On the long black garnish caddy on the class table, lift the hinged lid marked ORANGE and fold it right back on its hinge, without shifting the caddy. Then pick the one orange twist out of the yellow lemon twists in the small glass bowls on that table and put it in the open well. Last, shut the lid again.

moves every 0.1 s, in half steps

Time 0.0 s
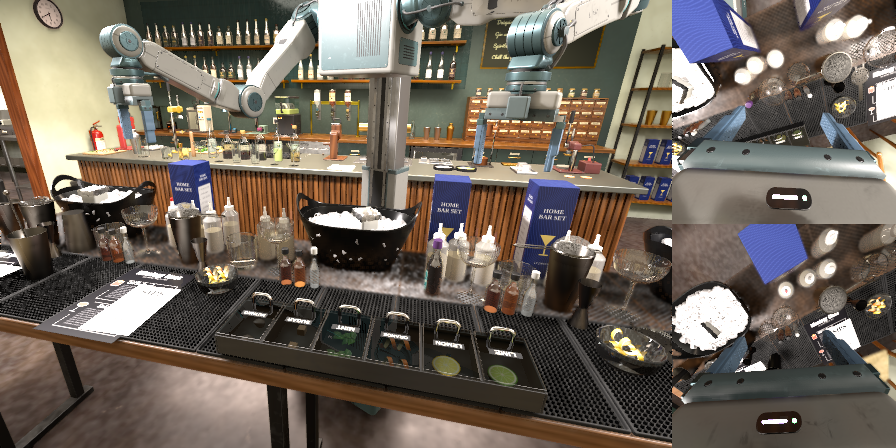C520 R374523469500600500580500440110e426499537 L581526411500600500580500440110e649440463

R500498504 L502496506500500500460
L499498503499498503460
L492502496498496505460
L481506488498494507500
R501498502 L467514480498490507460
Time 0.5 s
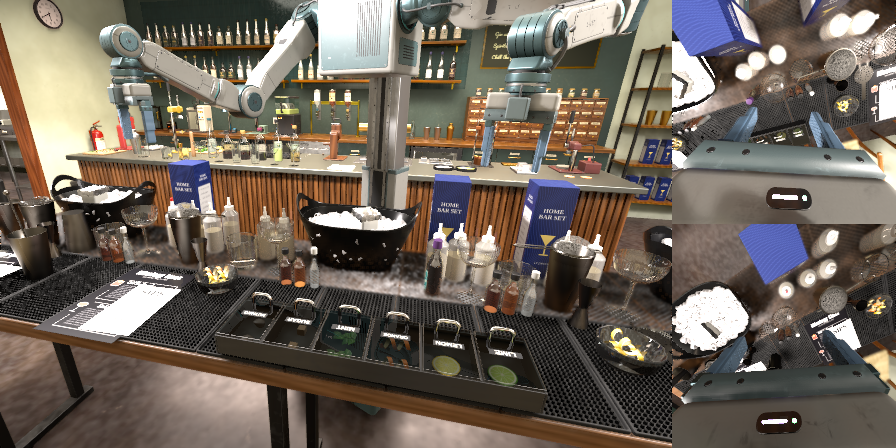C520 R374523469500600500580500440110e425499537 L579527409497600500581502442065e649449466

L455520476500488506460
L439528467503486503460
L424534456506484500475
L408538447509482497500
L395540441511480496500
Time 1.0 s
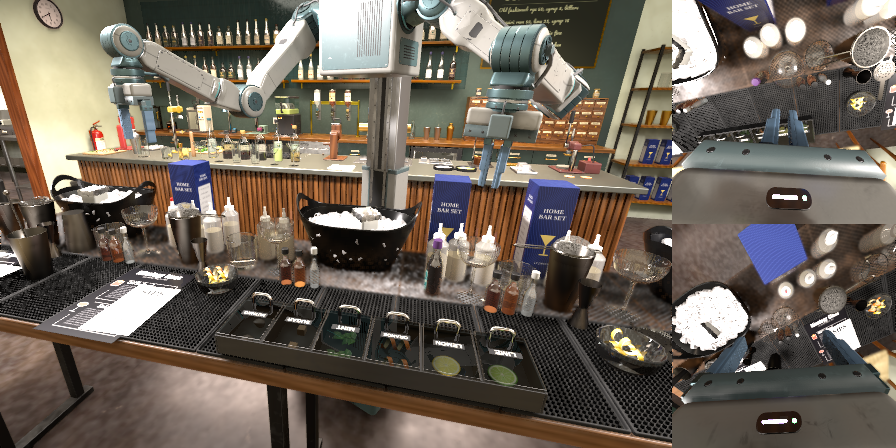C520 R374523469500600500580500440110e426499537 L567533401495600502586505450012e629491468

L388540439512480493500
L385540438512482493500
L384540439510482492500
L383538439510482492500
R501496504 L383538439509482490500
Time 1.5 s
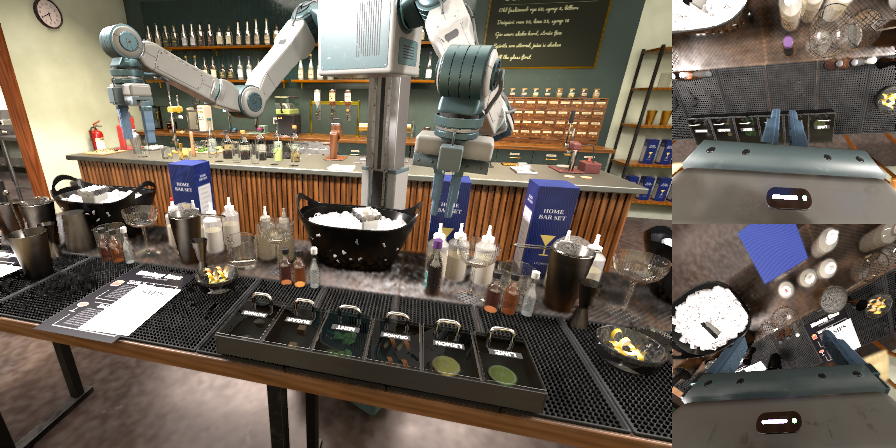C520 R374523469500600500580500440110e426499537 L541543386499599512593505464012e587508459

L383536439511482490500
L385534442511484490500
L391530448509484490500
L408526457507486491500
L433518469504490492500
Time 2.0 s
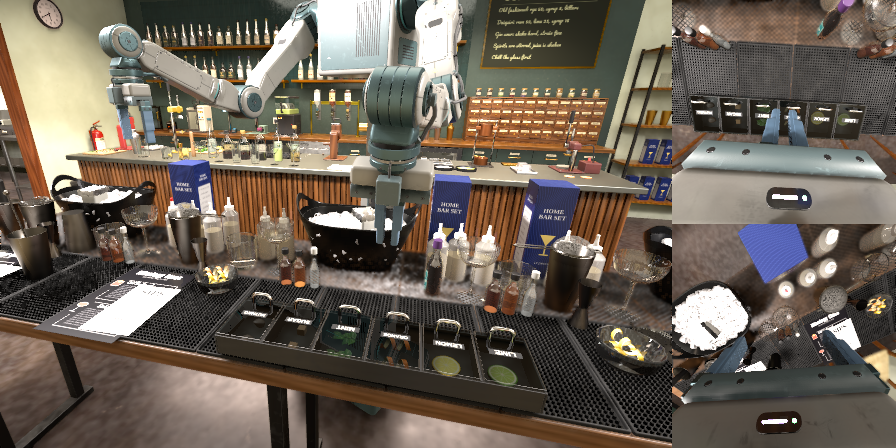C520 R374523469500600500580500440110e426499537 L517550375504598521597501475012e553497448

L461510480500494496500
hold
L496500500
hold
hold
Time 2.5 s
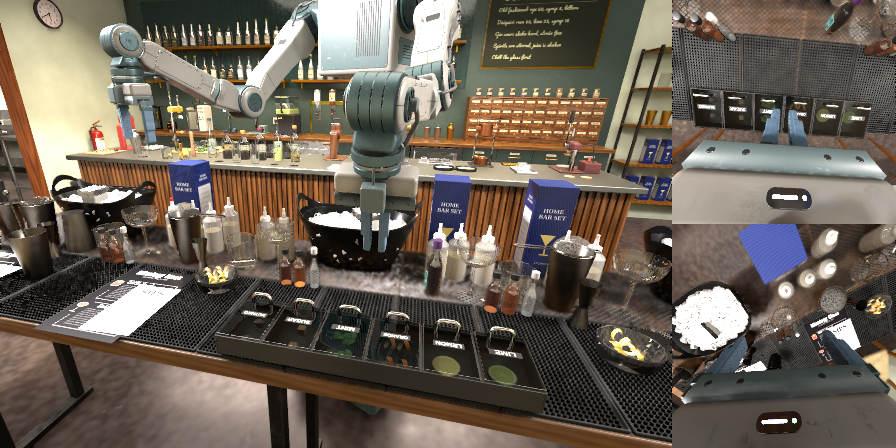C520 R374523469500600500580500440110e426499537 L514551373505598521597500477012e546491445

hold
hold
hold
hold
L504492505
hold
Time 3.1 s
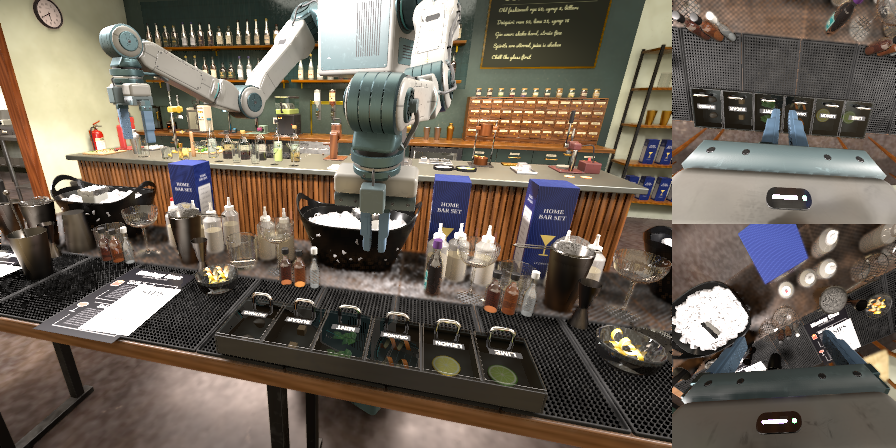C520 R374523469500600500580500440110e426499537 L514551373505598521597500477012e546491445

L502494506
hold
hold
R501500504 L500498504
R501510504e497508497 L501508504e492502495
R501526504e497524497 L501524504e492518495
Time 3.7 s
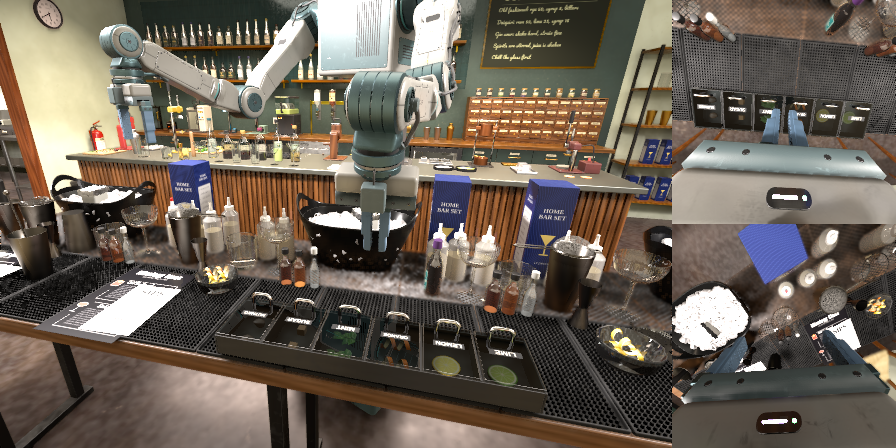C520 R374523469500600500580500440110e426500537 L514551373505598521597500477012e546492446

R501544502e497540499 L501542504e492534495
R499558503e497550499 L499558503e492540495
R499560503e497552499 L499560503e492544495
R499558503e497552499 L499556503e492544496
R501552502e497550497 L501550504e494546496
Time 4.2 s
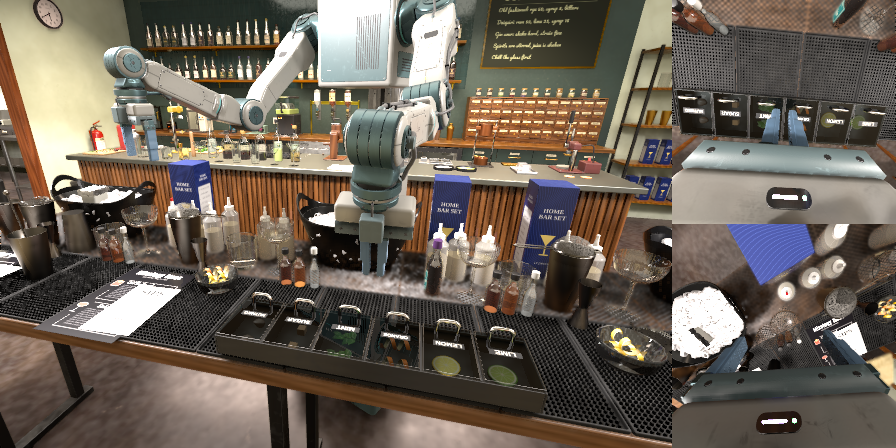C520 R374535469500600500580500440110e426510538 L514563373505598521597500477012e546501446

R501548504e497548497 L501546504e494546496
R501538504e496546495 L502538506e497546497
R501524502e495532493 L501524504e496534495
hold
hold
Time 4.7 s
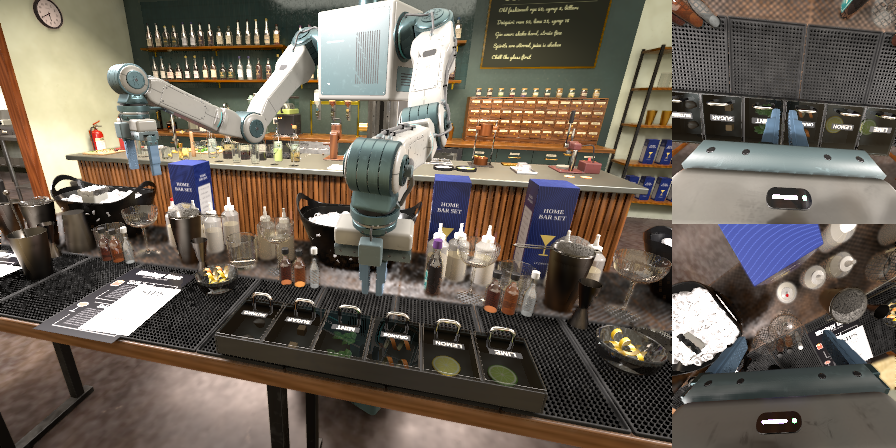C520 R374542469500600500580500440110e426519537 L514571373505598521597500477012e546511446

hold
hold
L501514502500498500500
L502530499
L503544501
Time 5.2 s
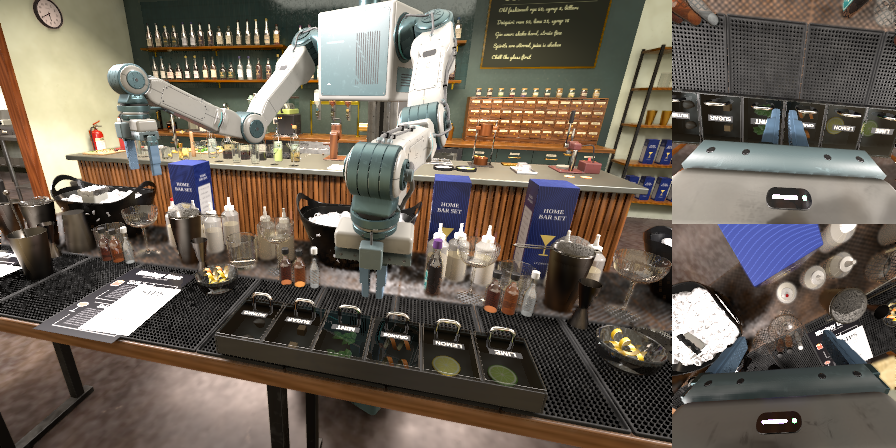C520 R374542469500600500580500440110e426519537 L514573373505598521598500478012e546510445

L504546505
L503542509
L502536510500500500524
L502524510
L501512508
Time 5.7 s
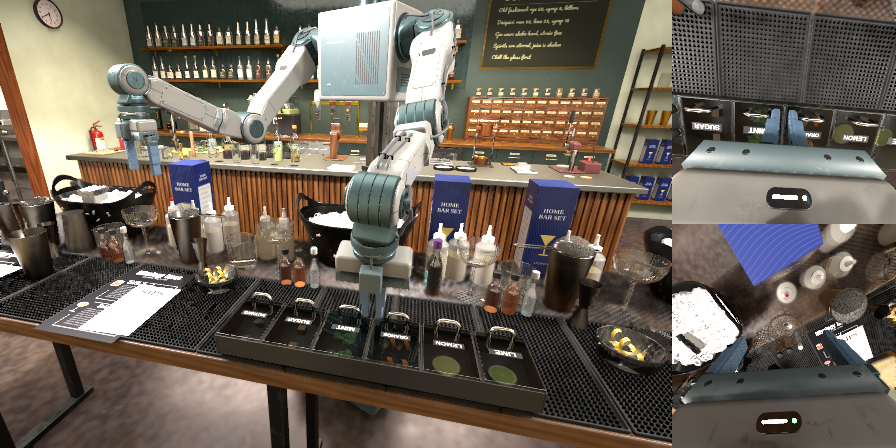C520 R374543469500600500580500440110e426519537 L514582373505598522598500478012e544509445

hold
hold
hold
L500498504499500498500
L501496504497500492500
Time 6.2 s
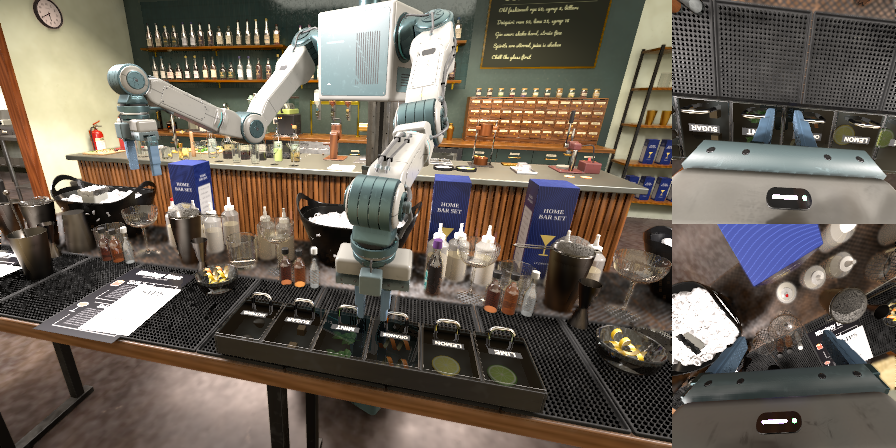C520 R374543469500600500580500440110e426519537 L515583373505598522598500478027e544509445

L501494504497502486500
L501494504496502482500
L501494504495504481500
L501496504496502484500
hold
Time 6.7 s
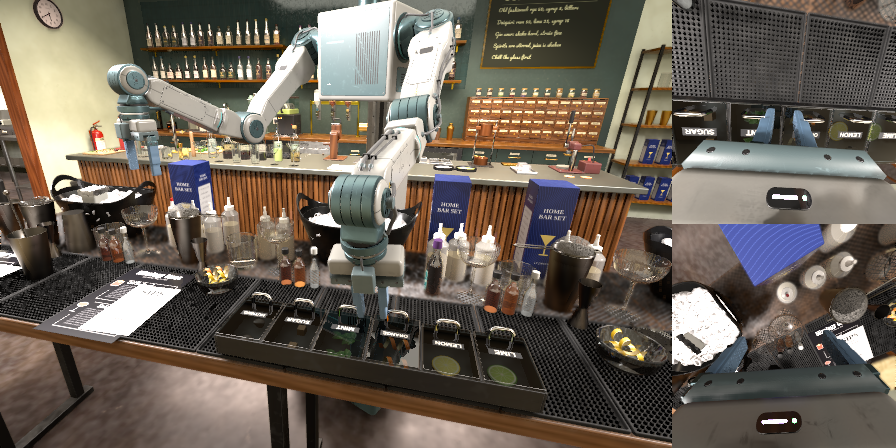C520 R374543469500600500580500440110e426519537 L515582373516597519597489477027e540506444

hold
hold
L500498504498500501500
hold
hold
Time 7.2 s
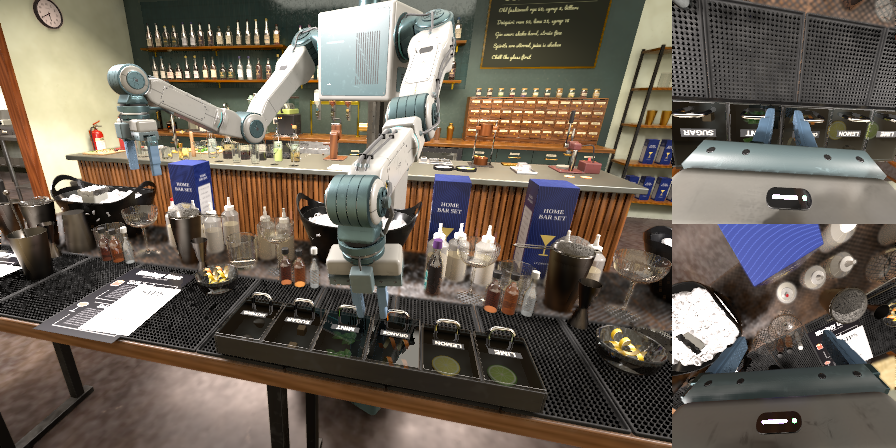C520 R374543469500600500580500440110e426519537 L515582373517597519596488476027e539506444

hold
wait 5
L501498504498500501490
L500498504500500500490
L500498504500500500490
hold
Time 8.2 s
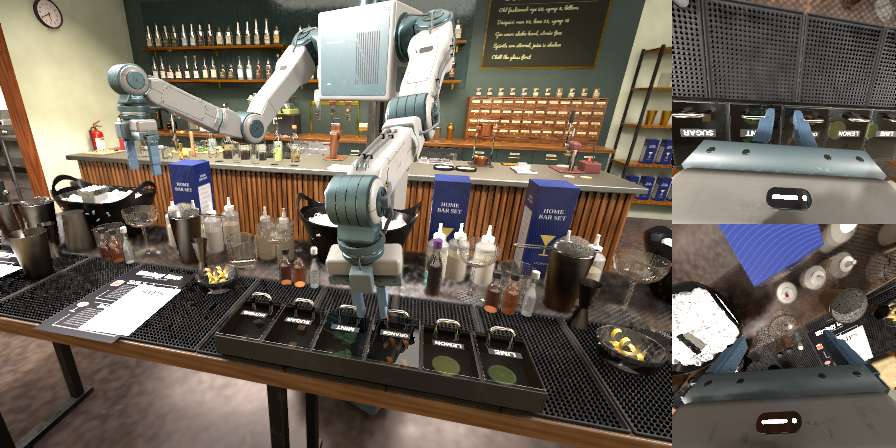C520 R374543469500600500580500440110e426519537 L515582373517597519596487476027e539506444

hold
hold
hold
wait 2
L502496506
hold
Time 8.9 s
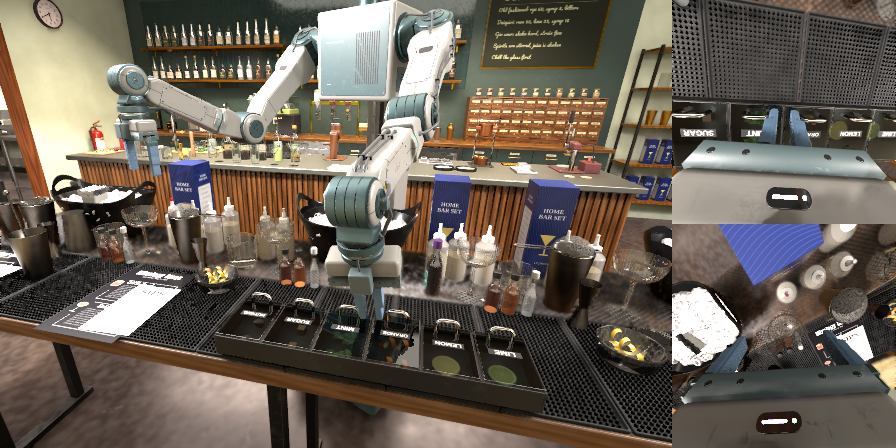C520 R374543469500600500580500440110e426519537 L514583373517597519596488476017e539506444

L502488506499510503500
L501480502500522506500
L502472499504544511497
L505466496506564517510
L516472496510586522500
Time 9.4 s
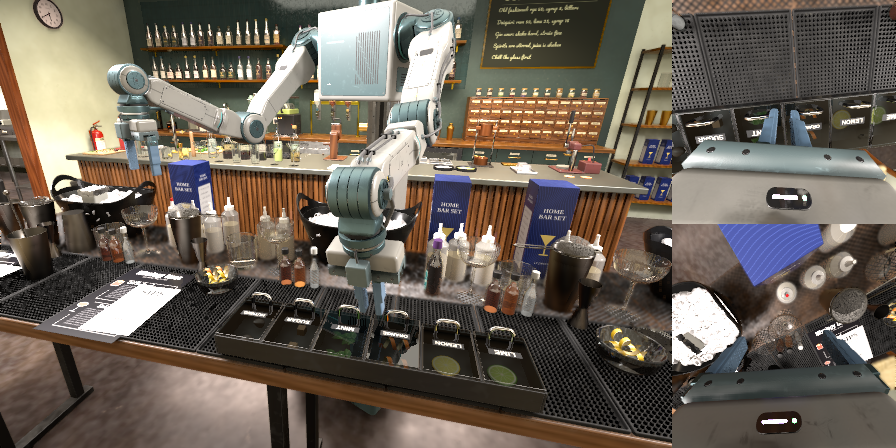C520 R374543469500600500580500440110e426519537 L514580373516597517592492461017e542509446

L526482497510602526505
L535488496510614528500
L537494497511618530500
L537494495510616528500
L533496496512608527500
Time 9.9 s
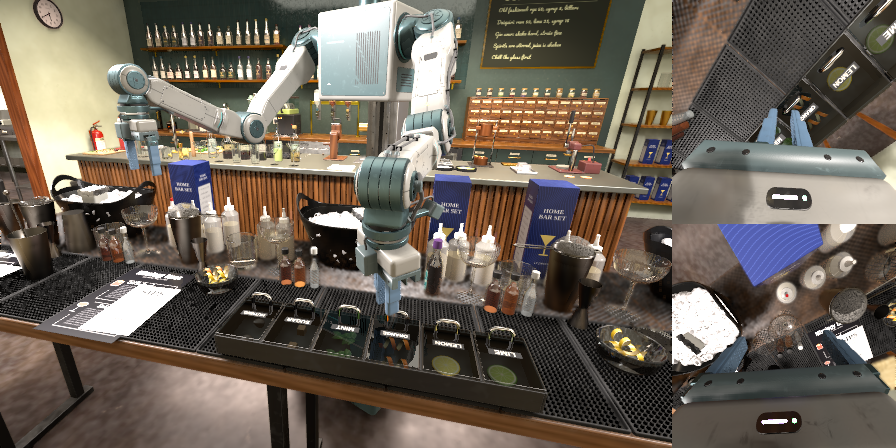C520 R374543469500600500580500440110e426519537 L521577371508598515531512406019e550514447

L525502499508592523500
L518514504507574519500
L509522507504550511500
L505524507503528508500
L502516506
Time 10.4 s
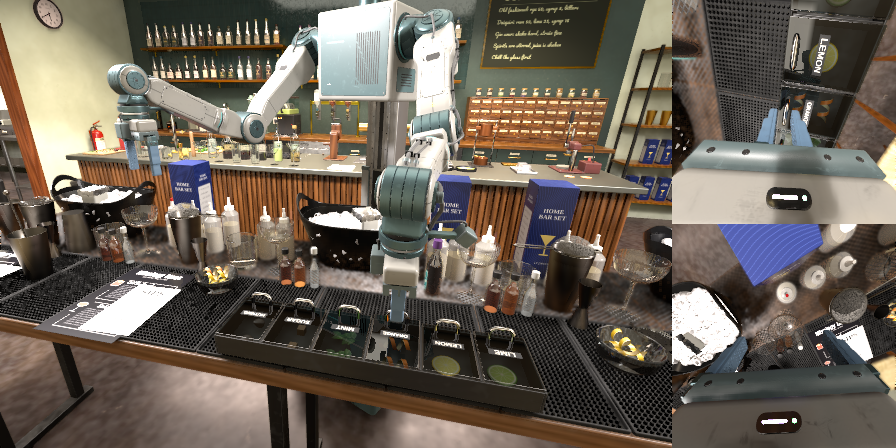C520 R374543469500600500580500440110e426519537 L524581371504598517480518404019e553515447

hold
hold
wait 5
L500494504
hold
hold
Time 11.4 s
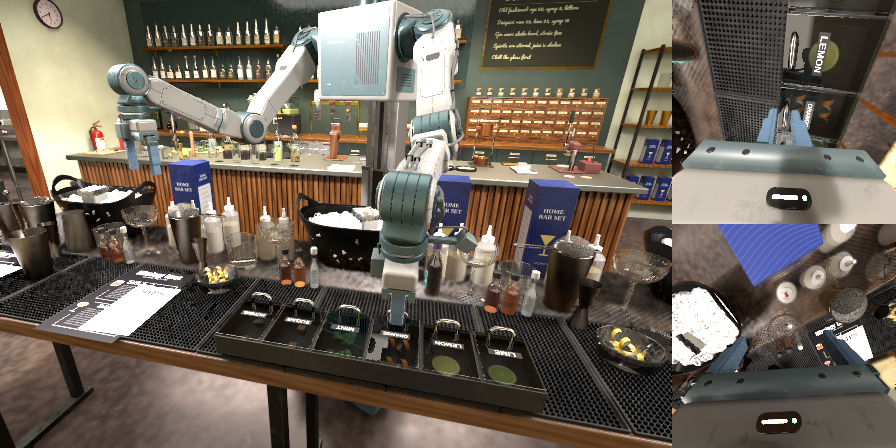C520 R374543469500600500580500440110e426519537 L525582371504598518478518404019e553515447

L499496503
hold
hold
L500496504500500500497
hold
hold
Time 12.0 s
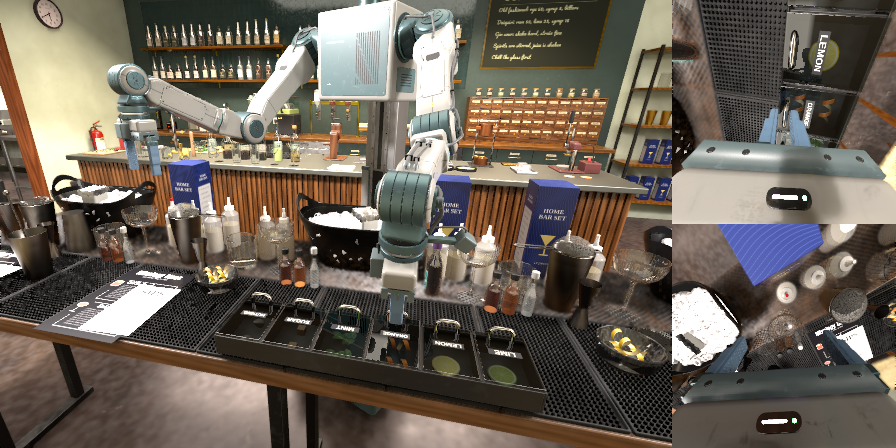C520 R374543469500600500580500440110e426519537 L524582371504598518478518404016e553515447

L501496504500500500497
hold
L501496504499500498497
hold
L500496504500500500497
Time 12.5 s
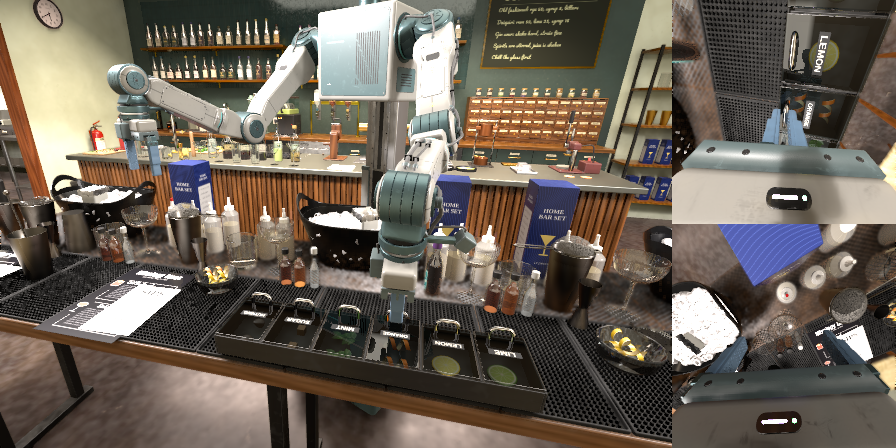C520 R374543469500600500580500440110e426519537 L524582371504598518479518404006e553515447

hold
L499496503500500500497
hold
hold
L500488500498500501507
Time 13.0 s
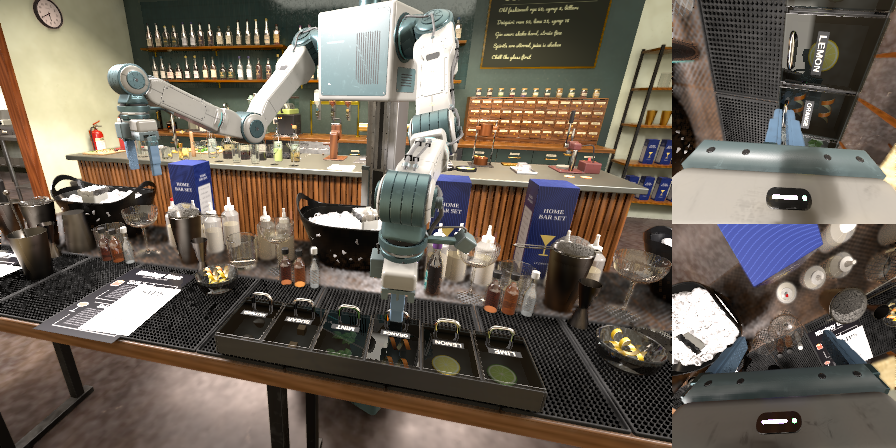C520 R374543469500600500580500440110e426519537 L524582371504598518479518404005e553514446

L498470494496500501500
L495448481490500502500
L492428460481500505500
L486418439472498506500
L481422420469498507507
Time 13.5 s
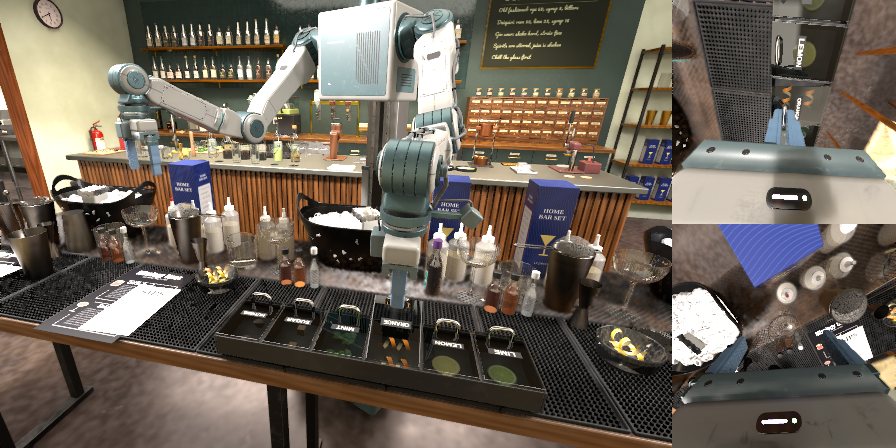C520 R374542470500600500580500440110e426519537 L523570364501600508478508403006e554514446

L478438406468498505500
L476458394468498505507
L477476398472498506500
L481492415478498504500
R501498502 L487500441484498504507
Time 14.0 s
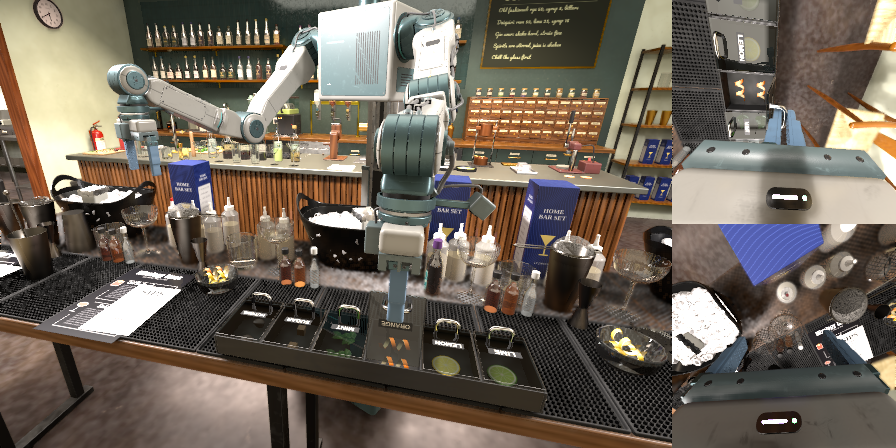C520 R374543469500600500580500440110e426519537 L518564344497599489478489403007e547497437

L493498470490498502500
hold
hold
hold
hold
L501492508500498500510
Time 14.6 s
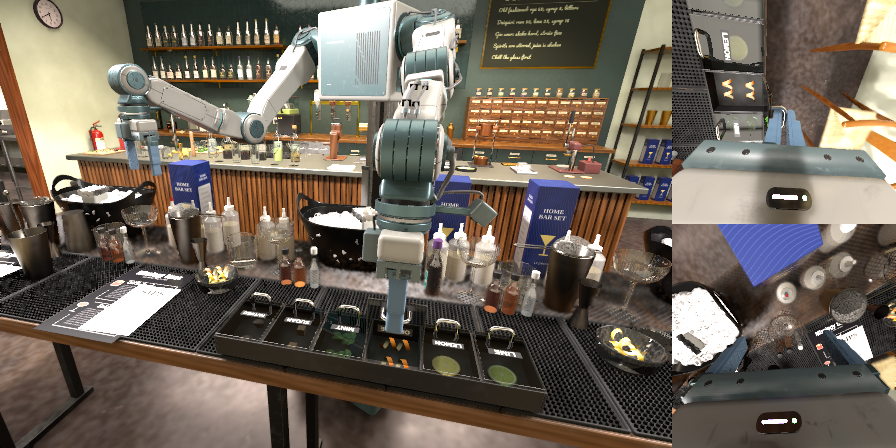C520 R374543469500600500580500440110e426519537 L517565341497599486478486404006e543485433

L501492508500498500507e500502504
Le500504504
Le501506504
Le499500503
Le498496501
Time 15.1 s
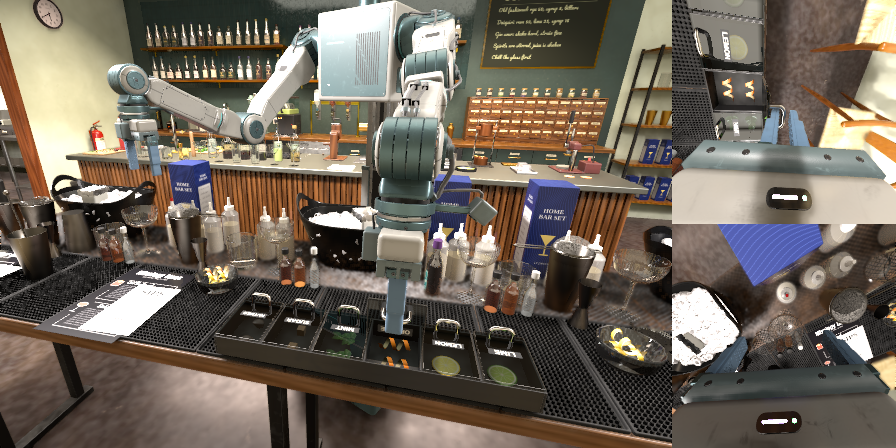C520 R374543469500600500580500440110e426520537 L517564340497599486479486403013e543486433

Le498496501
L503478508e508522510
L502456510e517546517
L492430520499496503500e521564522
L478412534500488506500e515560522
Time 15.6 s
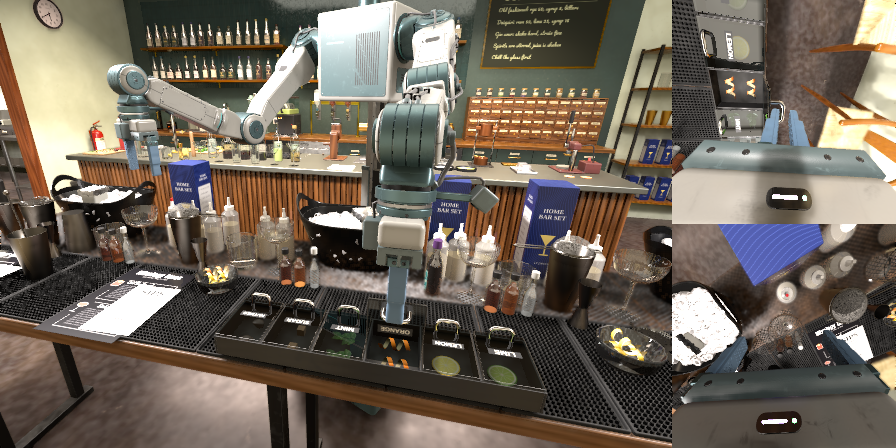C520 R374543469500600500580500440110e426519537 L517561341497599486479486403013e546494436

L448422555503480509500
L414444579505476513509
L388478595506474515500
L378504603506474515500
R499498503 L379522605507476512500
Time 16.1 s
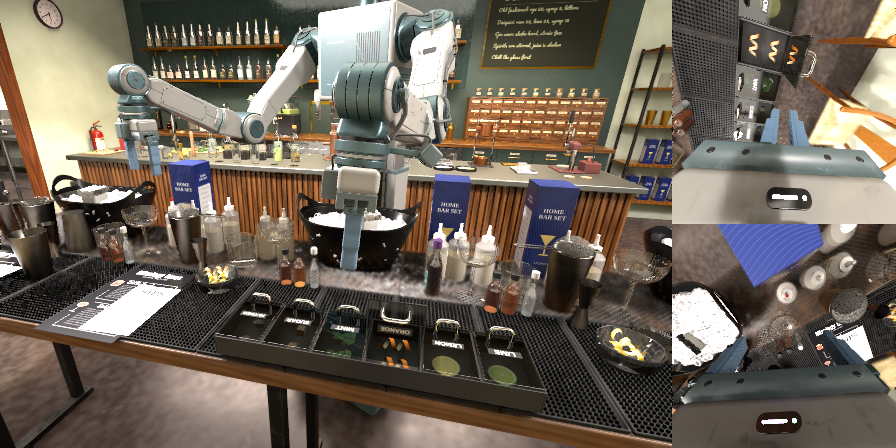C520 R374543469500600500580500440110e426519537 L500550356490599487496487401013e544509445

L381532606505476513500
L383540605505478513500
L386544606505478513500
L388546605505480513500
L389548605503480514500
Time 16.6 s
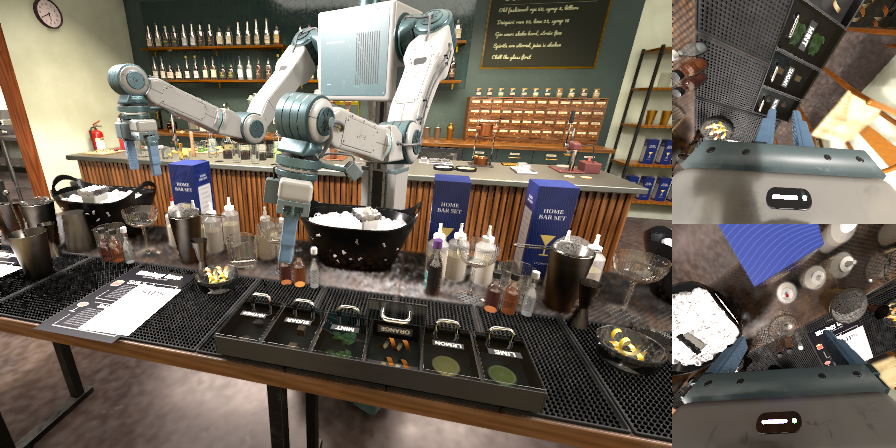C520 R374543469500600500580500440110e426519537 L476558377483598488514491401022e533521459

L391548604503480514500
L392546606503480514500
L393546608505480513500
L393546610505480513500
L395544609503480514500
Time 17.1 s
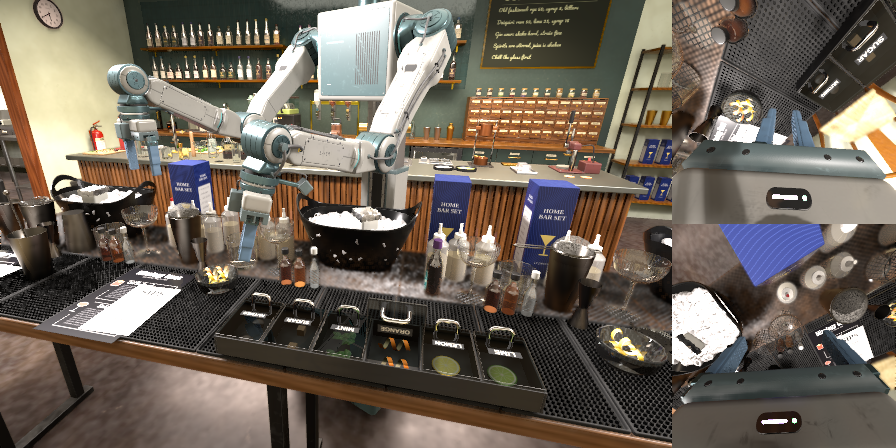C520 R374543469500600500580500440110e426519537 L452569399476596488529495404022e522529476

L398544606503480514500
L414536591502482512500
L435526571503486509500
L461516544
hold
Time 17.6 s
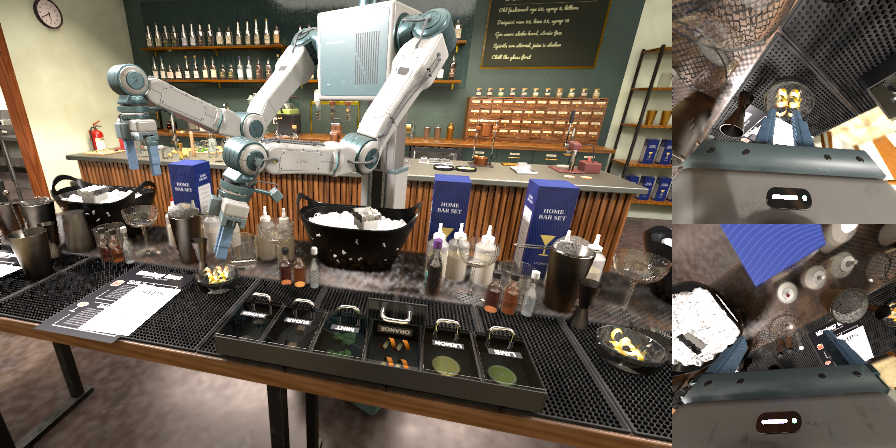C520 R374543470500600500580500440110e426519537 L435576417470595487540500409022e514532490

hold
L501498502
hold
hold
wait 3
L504498499
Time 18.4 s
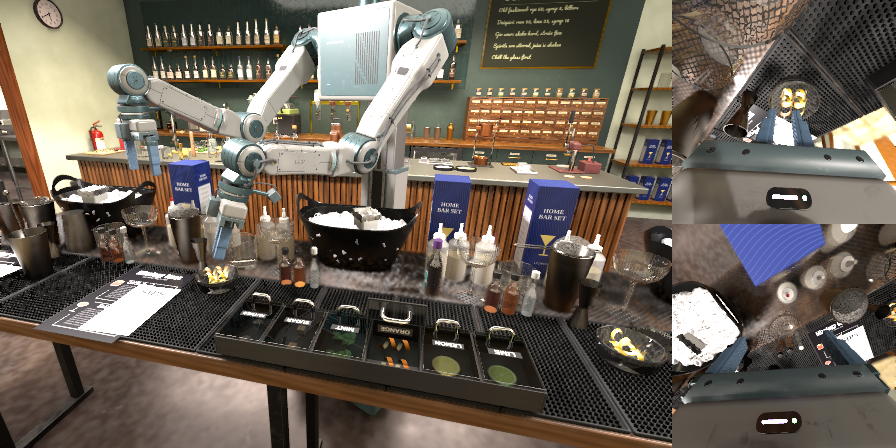C520 R374543469500600500580500440110e426519537 L434577418470594487541500409022e514532491

hold
hold
hold
L487498494501500497504
L471502485502502493500
L455506476505504490500
